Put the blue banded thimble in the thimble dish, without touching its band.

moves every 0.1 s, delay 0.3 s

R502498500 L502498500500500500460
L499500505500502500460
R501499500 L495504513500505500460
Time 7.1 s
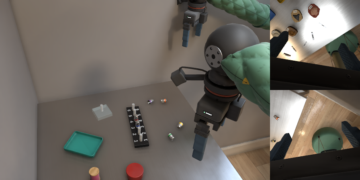C537 R560623496500600500558500582110e674615522 L541609349500600500558500582110e615567247

L490508522500507500500
R501499501 L486510528500508500460
L485511530500509501466
L487509528501508501500e460476516
L490508524501507500500e466482516
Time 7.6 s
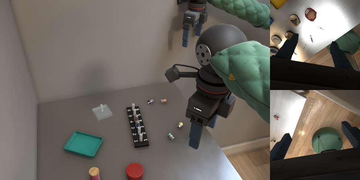C537 R560623496500600500558500582110e674615522 L538612355500600500564500577060e608564249

L490507522501506500500e475502519
R502498499 L490509524501506500500
L487511528500507501500
R501499500 L484513533500509501500
L482516538500510500500
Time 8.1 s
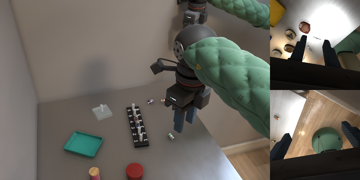C537 R560623496500600500558500582110e674615522 L531618369500600500573500568036e591555256

L481518541501511500500
L480520544501511501500
L479521544500511501500
L480523543500512501500
L480526543500512501500
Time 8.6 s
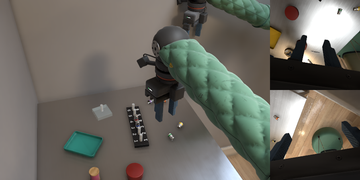C537 R559623496500600500558500582110e674615522 L521627387501600500584499554036e582576274

L481528540500511501500
L481531538500511501500
L484533532501512500500
L489532524501512500500
L494527514500510501500
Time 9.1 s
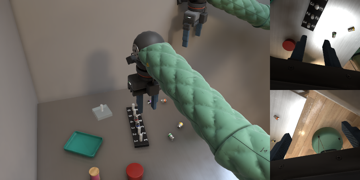C537 R559623496500600500558500582110e674615522 L510641410500600500593500536036e574591299

L498522506500509501500
L500513502501506501500
hold
hold
hold
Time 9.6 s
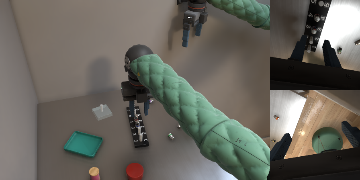C537 R560623496500600500558500582110e674615522 L505656419501600500598499518036e572596311

L501499500
hold
L502498500
L503497500
hold
hold
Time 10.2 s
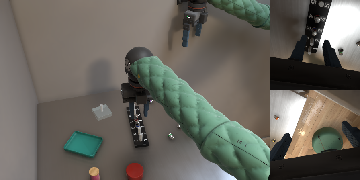C537 R559623496500600500558500582110e674615522 L505656419500600501599500517036e572597311

L501499500
L499503501
L497508503499500500500
L498513504
L499515503
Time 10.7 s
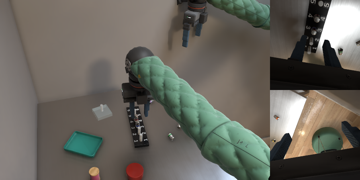C537 R560623496500600500558500582110e674615522 L505656419500600501599500517036e572597311

L500513501
L501511500
L501507500
L502504500
hold
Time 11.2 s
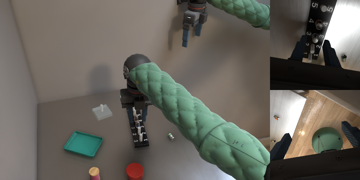C537 R559623496500600500558500582110e674615522 L503664420500600500599500517036e573599314

L501499500
L500498500500500500473
L501498500
hold
hold
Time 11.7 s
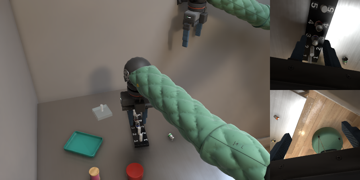C537 R560623496500600500558500582110e674615522 L504666420500600500599500517036e573600315

hold
hold
hold
hold
hold
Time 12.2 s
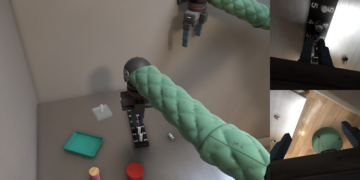C537 R560623496500600500558500582110e674615522 L504666420500600500599500517014e573600315

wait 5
L501491500
L501483500
L500476500
L498473499
L485477494
L472484488
L460491482
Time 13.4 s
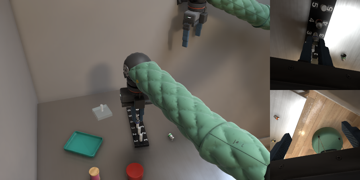C537 R559623496500600500558500582110e674615522 L503661420500600500599500517013e572598314

L453495480
L449500479
L450503479
L453506480
L459509482
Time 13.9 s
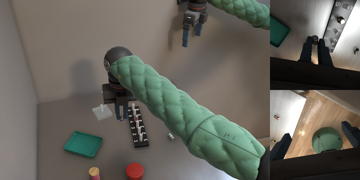C537 R559623496500600500558500582110e674615522 L487654413501600500599499517013e567593315

L466511486
L473514489
L481515492
L489515495
L497508498
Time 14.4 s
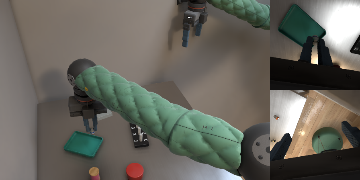C537 R559623496500600500558500582110e674615522 L464659404501600500599499517013e561589323

hold
L502498500
hold
L501499501
L501503500
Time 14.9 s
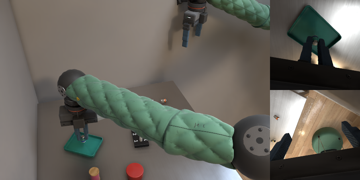C537 R559623496500600500558500582110e674615522 L458665401500600500599500517013e560590327

L501507500
L502509500
L502507500
L502505500
L501502500
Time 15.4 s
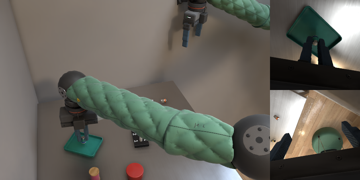C537 R560623496500600500558500582110e674615522 L458667401500600500599500517013e560590328

L501500500
hold
hold
L502499500500500500523
hold
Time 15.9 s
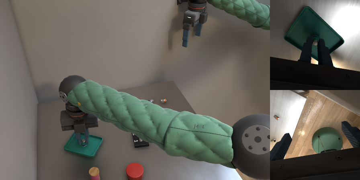C537 R560623496500600500558500582110e674615522 L458670401500600500599500517013e561591329

hold
L501497500
L501491500
L501481500
L501467500
L501454500
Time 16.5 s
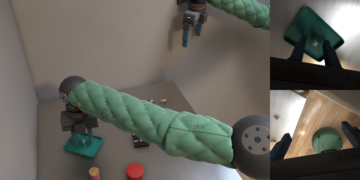C537 R559623496500600500558500582110e674615522 L458671401500600500599500517036e561591330

L501448500
L502453500
L502467499
L501483500
L501495501
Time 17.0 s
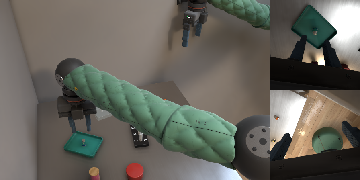C537 R560623496500600500558500582110e675615522 L458653402500600500599500517036e559587324

hold
hold
hold
hold
hold
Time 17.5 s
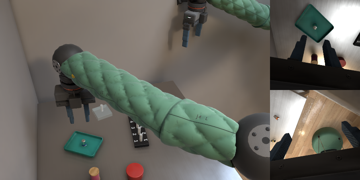C537 R559623496500600500558500582110e674615522 L458645402500600500599500517036e558584323

hold
hold
hold
hold
hold
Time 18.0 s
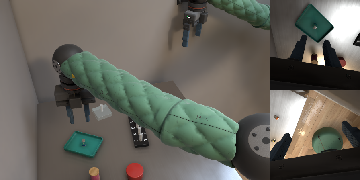C537 R560623496500600500558500582110e674615522 L458645401500600500599500517036e558584323

hold
hold
hold
hold
hold
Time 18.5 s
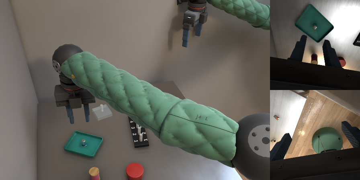C537 R559623496500600500558500582110e674615522 L458645402500600500599500517036e558584323

done
